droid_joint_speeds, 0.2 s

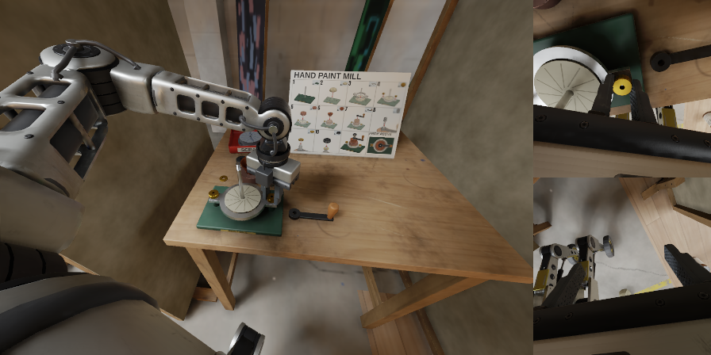R joints 18 130 -22 131 121 -67 20, 269 -379 155, 0 0 -100, 0 -100 0, 110. L joints 104 42 -109 113 -83 77 61, 398 152 67, 0 0 -100, -13 -99 0, 23. Torso joints 372. Base. Head 25 42. Camera 116 35 411, 67 31 -67, 42 -91 0

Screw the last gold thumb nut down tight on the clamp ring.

[0.00, 0.00, -0.01, 0.01, -0.01, 0.01, 0.00, 0.00, -0.10, 0.04, 0.12, 0.03, -0.06, 0.09, -2.23, 0.90, 0.003, 0.000, 0.000, 0.00, 0.00, 0.00]
